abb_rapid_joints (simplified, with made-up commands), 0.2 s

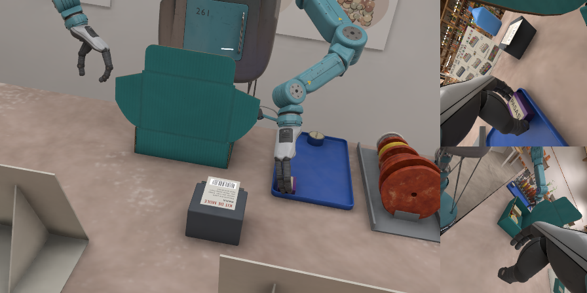R joints 29 72 -26 115 94 -61 -55, 427 -303 141, 20 -4 -98, 21 98 0, 54, tips 15 12 124, 21 81 125, 4 81 125. L joints 72 38 -86 76 32 -55 49, 632 285 29, 4 27 -96, -100 7 -2, 60, tips 16 -14 125, 20 -90 125, 4 -88 125. Torso joints 296. Base. Camera 1772 188 747, -87 -6 -50, -14 98 12
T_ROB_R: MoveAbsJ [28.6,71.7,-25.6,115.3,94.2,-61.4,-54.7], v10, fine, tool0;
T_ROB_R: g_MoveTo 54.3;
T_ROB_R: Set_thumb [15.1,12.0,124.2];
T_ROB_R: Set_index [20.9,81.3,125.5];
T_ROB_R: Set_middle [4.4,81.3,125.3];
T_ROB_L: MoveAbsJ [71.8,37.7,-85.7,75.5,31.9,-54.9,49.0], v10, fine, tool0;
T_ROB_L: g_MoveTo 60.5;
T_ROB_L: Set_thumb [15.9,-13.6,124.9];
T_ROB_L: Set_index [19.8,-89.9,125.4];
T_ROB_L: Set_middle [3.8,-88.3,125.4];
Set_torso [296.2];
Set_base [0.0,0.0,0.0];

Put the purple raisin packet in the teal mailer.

T_ROB_R: MoveAbsJ [28.6,71.7,-25.6,115.4,94.2,-61.4,-54.6], v10, fine, tool0;
T_ROB_R: Set_thumb [15.3,12.1,124.1];
T_ROB_R: Set_index [20.9,81.5,125.5];
T_ROB_R: Set_middle [4.4,81.5,125.3];
T_ROB_L: MoveAbsJ [72.4,38.0,-85.7,76.1,33.5,-56.3,47.8], v30, fine, tool0;
T_ROB_L: g_MoveTo 44.8;
T_ROB_L: Set_thumb [15.7,-28.4,122.8];
T_ROB_L: Set_index [21.0,-75.1,125.0];
T_ROB_L: Set_middle [3.8,-75.5,123.4];
Set_base [-0.3,-0.2,0.0];
